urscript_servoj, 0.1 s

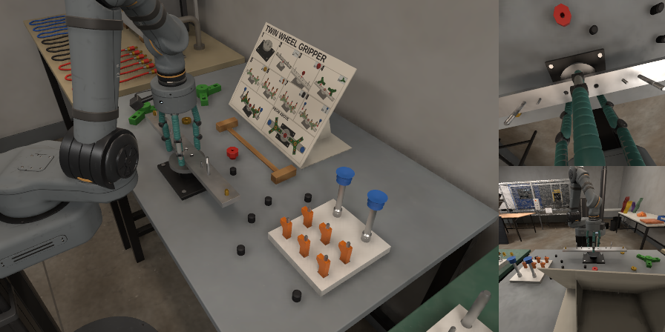R joints 38 -74 11 129 -11 45 -5, 400 67 942, 0 1 -100, 50 -87 -1, 68. Torso joints 742. Base. Camera 106 -686 1523, 43 65 -63, 83 -56 0
servoj([0.6562, -1.2977, 0.1996, 2.2497, -0.2001, 0.7936, -0.0935])
rq_move(119)
set_torso([0.742])
set_base([0.000, 0.000, 0.0000])

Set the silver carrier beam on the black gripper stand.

servoj([0.6583, -1.3018, 0.2073, 2.2577, -0.1968, 0.7715, -0.0841])
rq_move(143)
